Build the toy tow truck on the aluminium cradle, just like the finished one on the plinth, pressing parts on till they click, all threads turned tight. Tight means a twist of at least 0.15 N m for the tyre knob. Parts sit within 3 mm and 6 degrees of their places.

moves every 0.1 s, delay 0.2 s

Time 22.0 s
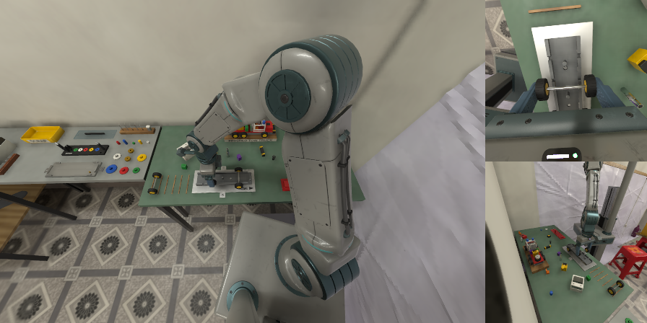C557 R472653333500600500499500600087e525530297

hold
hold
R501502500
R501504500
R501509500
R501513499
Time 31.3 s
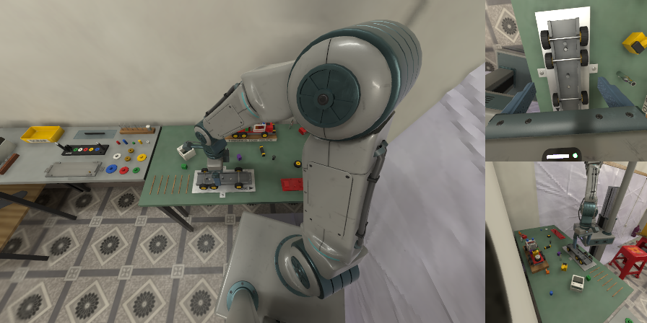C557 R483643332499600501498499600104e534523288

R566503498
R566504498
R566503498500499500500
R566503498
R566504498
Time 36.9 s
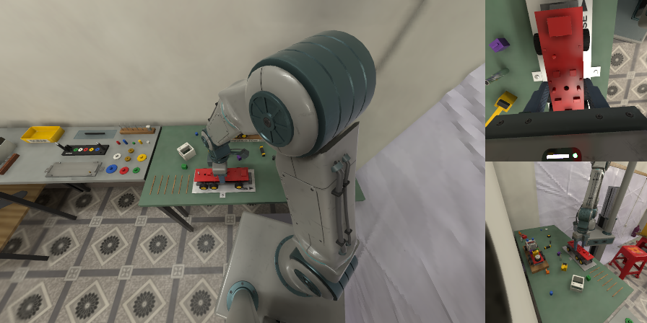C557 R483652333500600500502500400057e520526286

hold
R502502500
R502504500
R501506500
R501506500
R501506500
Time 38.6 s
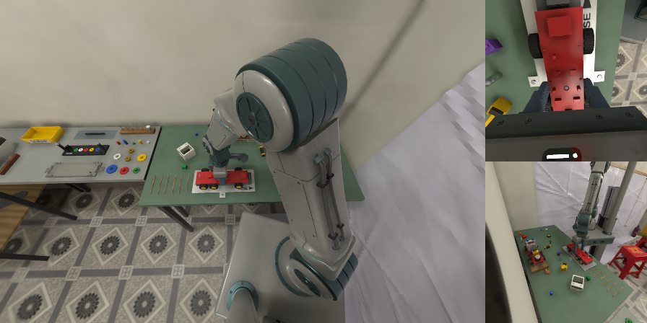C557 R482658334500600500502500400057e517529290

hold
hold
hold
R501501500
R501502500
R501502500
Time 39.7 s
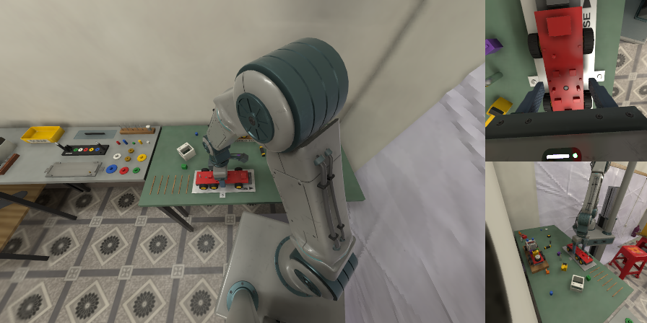C557 R483658333500600500502500400073e517528289

R501489500
R502477500
R508469501
R517469504500499500500
R534474509
R549480512500498500500
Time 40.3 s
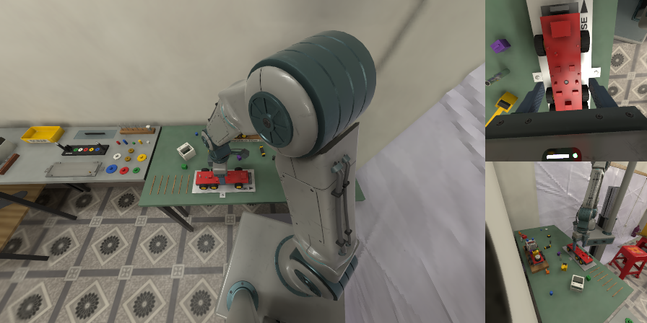C557 R484649334500600500502500400073e521525285

R558489514500497500500
R561496515500496500476
R561502516500496500500
R561505516500496500500
R562508515500497500500
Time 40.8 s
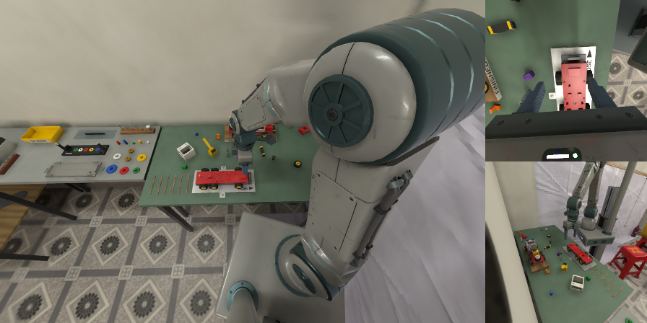C557 R507640340500600501506501400056e535520280

R561510515500496500500
R561511515500496500500
R561512516500496499500
R560514516500497499500
R557517515500497500500
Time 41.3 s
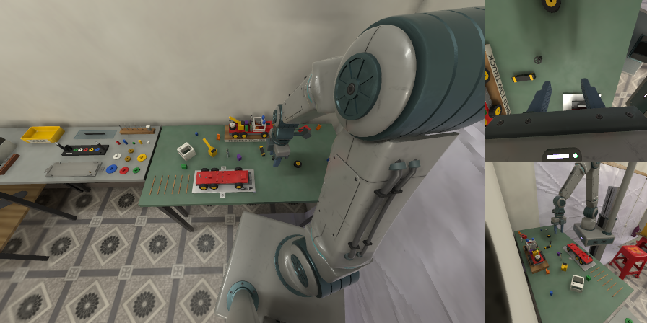C557 R539644347500600501513501401049e543521286

R550520513
R541523509500498500500
R526521506
R513517503
R504510501
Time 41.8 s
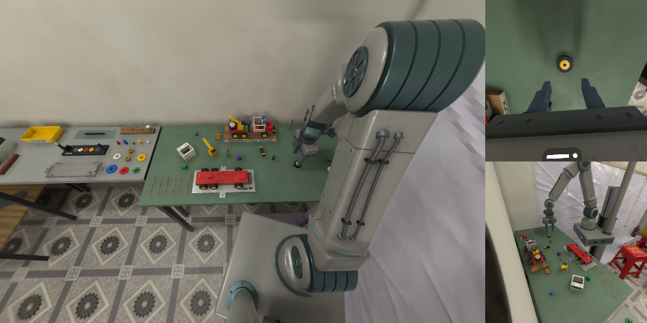C557 R566653354500600500517500402049e552527299

hold
hold
hold
R502511500
R502520500501500500500
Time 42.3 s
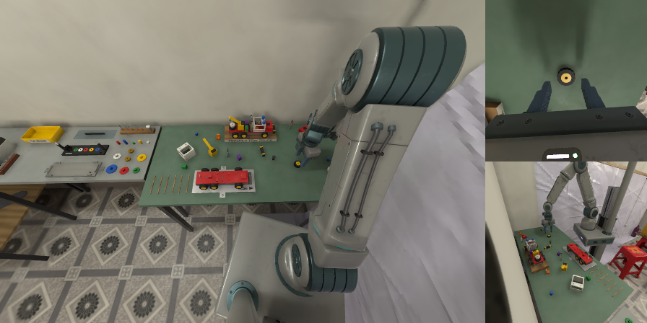C557 R569657355500600500518500402049e554529303

R501522500
R501516499
R501511499
R501508500500500500460
R501504500500500500460
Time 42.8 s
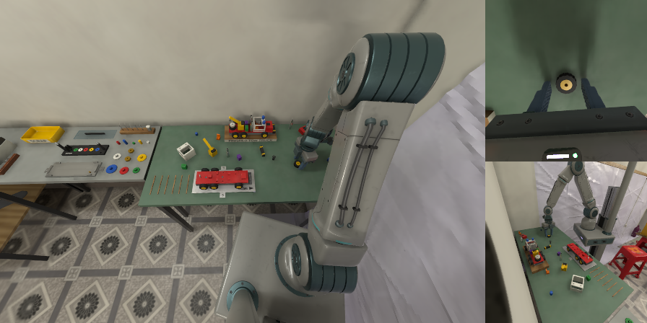C557 R569665355500600501518501402049e555532307

R501502500500500500466
hold
R501500499
R500493499
R496484499
R483478496500498500500
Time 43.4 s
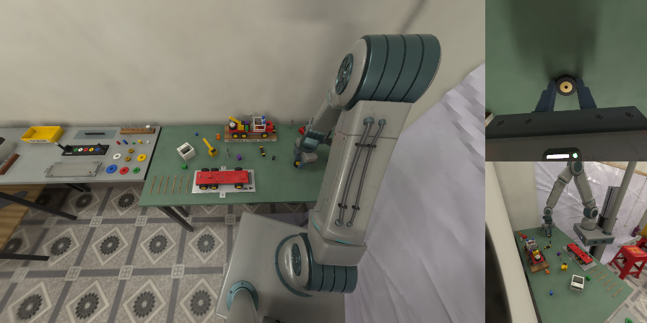C557 R569666355500600501518501402033e555533308

R467477492500497500500
R452479489500495500500
R442483487500493500500
R438488486499491500500
R436490486499491500500
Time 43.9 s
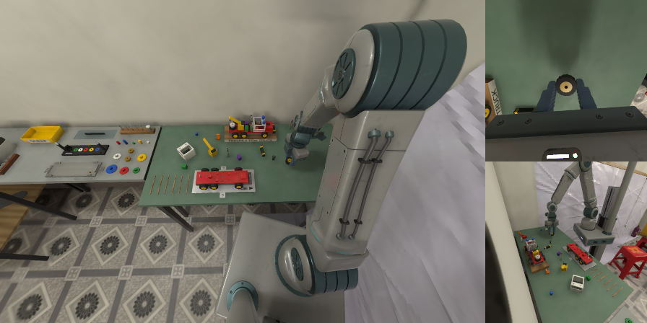C557 R553654352501600502523501403033e548526298

R436491486500490501500
R436491486500489501500
R436491486500489501500
R436491487500490500500
R436492486500489500500
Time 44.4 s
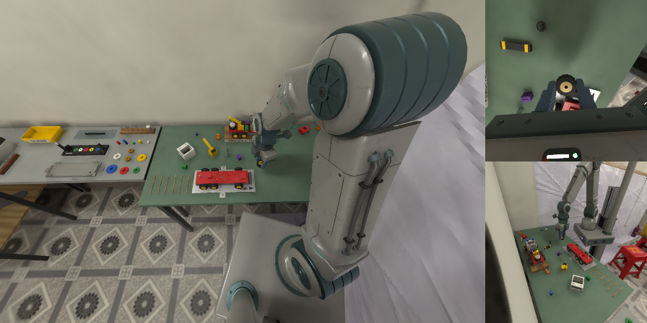C557 R519649345501600501540501408033e536523288

R436492486500489501500
R436492486500490501500
R436492486500491501500
R437495486500492500500
R440498487500493500500
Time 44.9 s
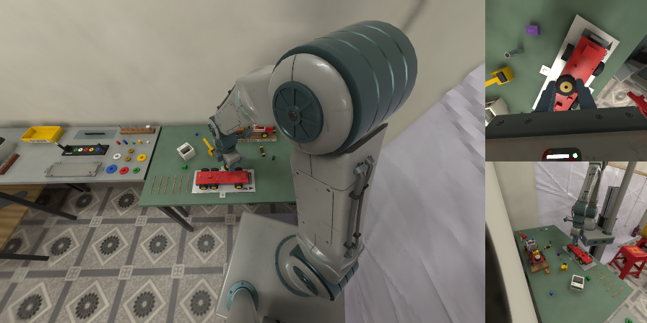C557 R485644338500600501556501417033e526524284

R451504489500495500500
R466510492500497501500
R482514496500498501500
R493513499
R499509500
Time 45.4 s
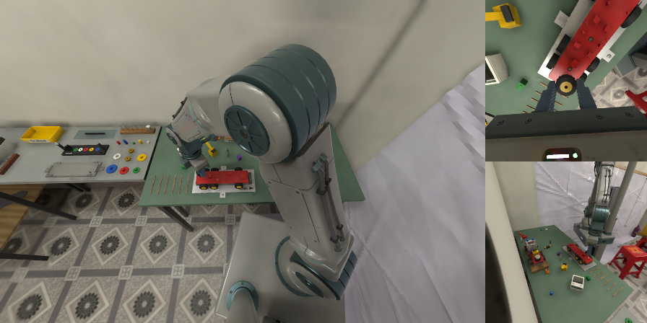C557 R460645333500600501564501423033e513528286

hold
hold
hold
R502502500
R502503501
R502506501
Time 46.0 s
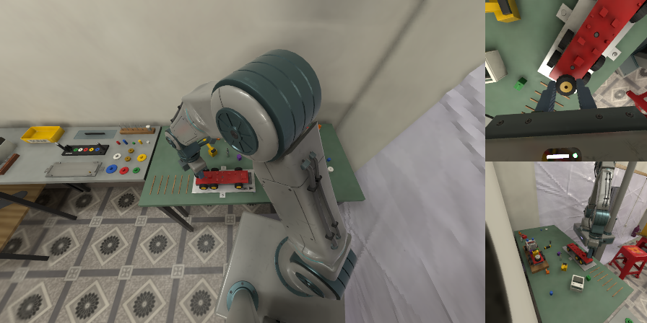C557 R459648333500600501564501424033e511530287

R501507500
R501508499
R501509500
R501509500
R501509500
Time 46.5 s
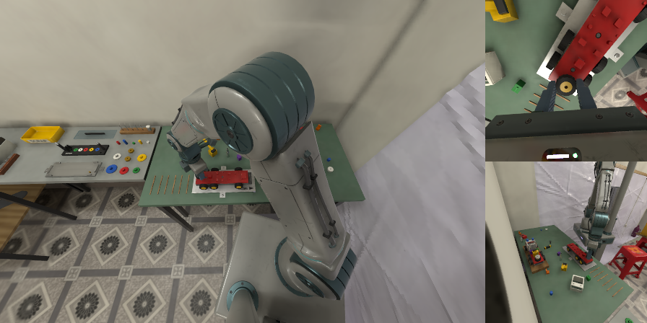C557 R459651333500600501564501424033e510531288

R501509500
R501509500
hold
hold
R502502499500500500510
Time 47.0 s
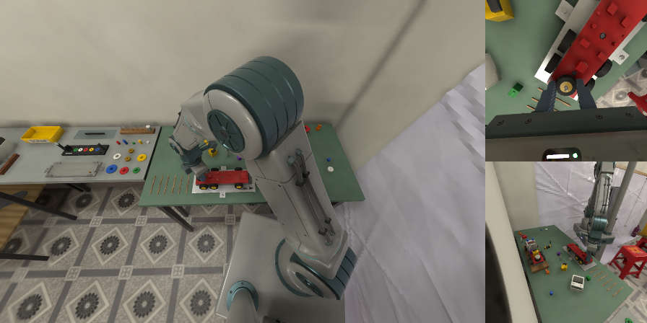C557 R459655333500600501564501424033e508533290

R502502499500500500507
hold
R501501500
R501499500
R501489500
R504479500
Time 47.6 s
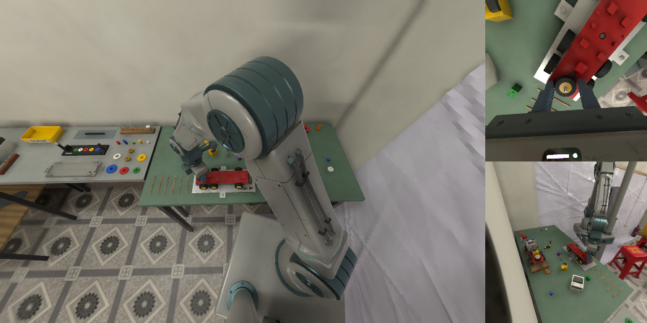C557 R459656333500600501564501424040e508533290

R512474501500499500500
R524476502500498500500
R541481504500497500500
R556486505500496500500
R563492507499495500500
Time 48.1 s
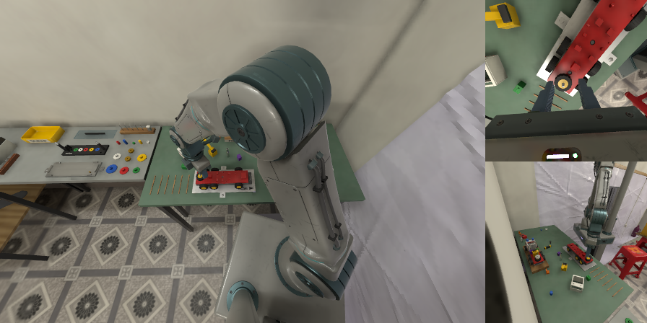C557 R463646334500600501565501424040e514528286

R564497507499494500500
R564501506500494500500
R565503506500493500500
R565504506500493500500
R565505507500493499500
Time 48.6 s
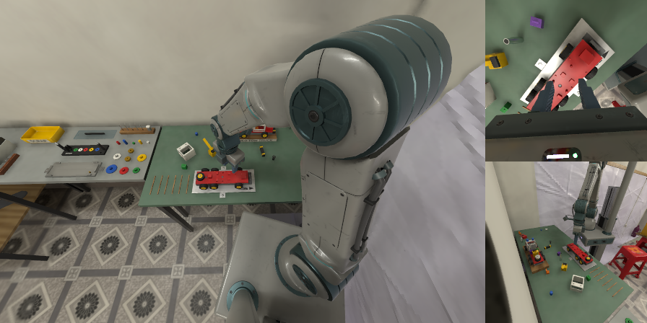C557 R494642336500600501572501431040e531521282

R564505507500492499500
R564505507500492500500
R564506507500492500500
R565506507500492500500
R564506506499492499500
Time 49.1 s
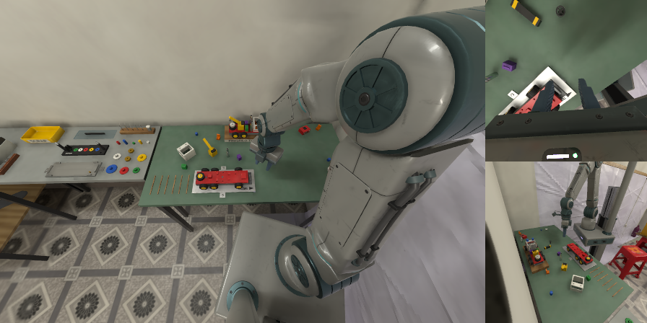C557 R527644339500600501581501441040e542519281

R564505506500492499500
R564505507500492500500
R565506507500493500500
R565506507500493500500
R564506507500494499500
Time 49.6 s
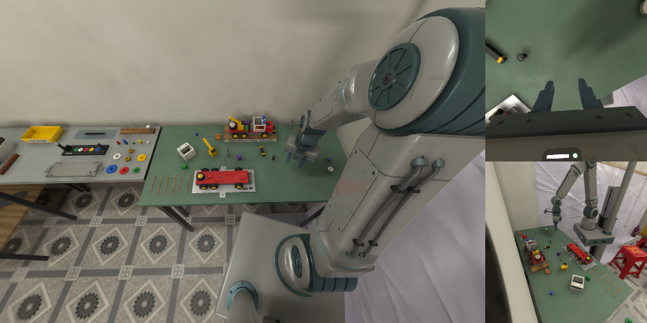C557 R560646343500600501588501453040e552521285

R564508506500494499500
R562511506500495500500
R554515506500496500500
R544518505500497500500
R527518503
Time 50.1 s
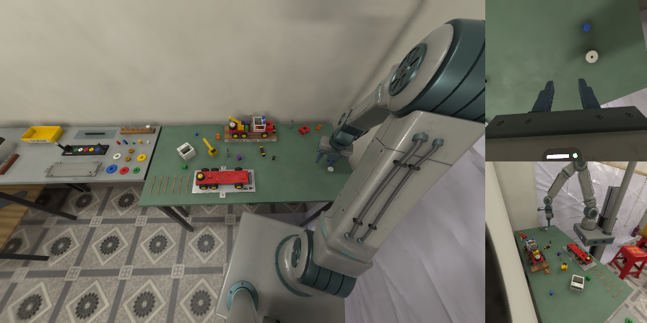C557 R589649345500600500592500462040e566526294

R514515501501499499500
R505509500
hold
R501502500
hold
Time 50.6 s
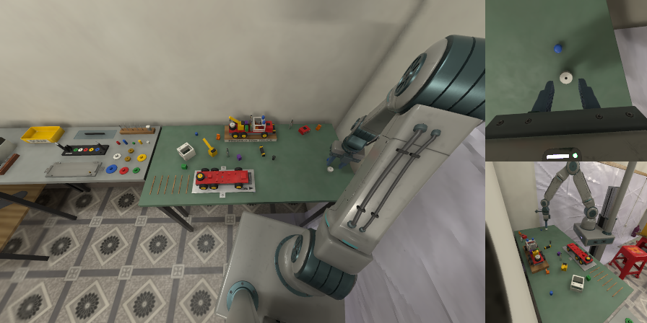C557 R605657347500600501594500465040e575531300

hold
hold
hold
R501502500
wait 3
R501510500
R501520500
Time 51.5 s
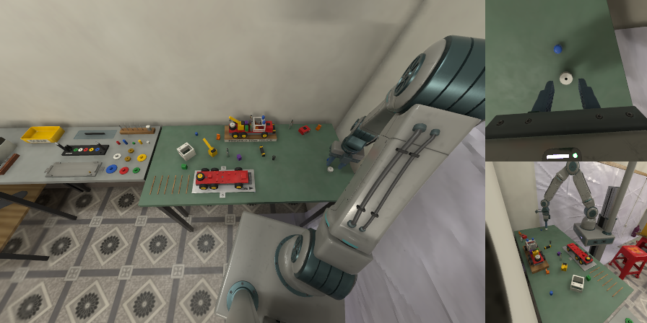C557 R605657347501600501594500465040e575531300

R500522499499501501500
R501518499
R501512499500500500500
R501508500500500500460
hold
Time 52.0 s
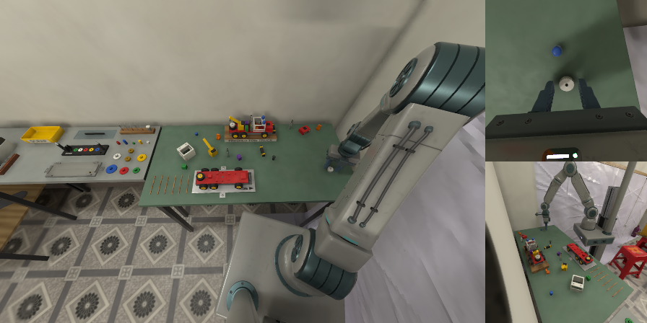C557 R605664347500600500594500465040e577535305

R501502500500500500500
hold
R501499500
R500486499500497500500
R497471499500493500500
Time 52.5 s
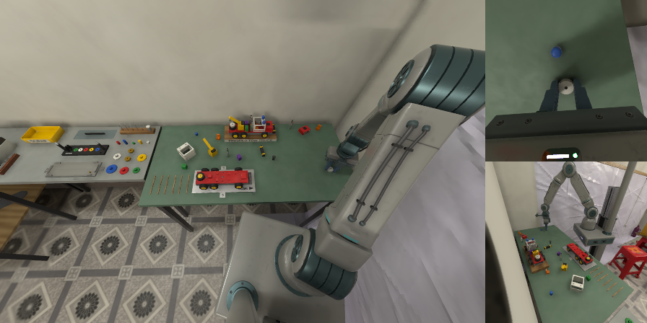C557 R605666347500600500594500465024e578536306

R485456498501486500500
R471450497500479500500
R457453494500473500500
R448461493499468500500
R443470493499464501500
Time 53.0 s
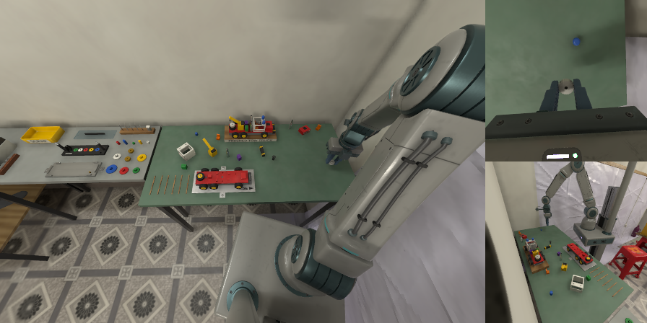C557 R597647346501600501599499488024e570527294

R439476493499461501500
R437482493500458501500
R435486493500456500500
R436489493500455500500
R437491493500454501500
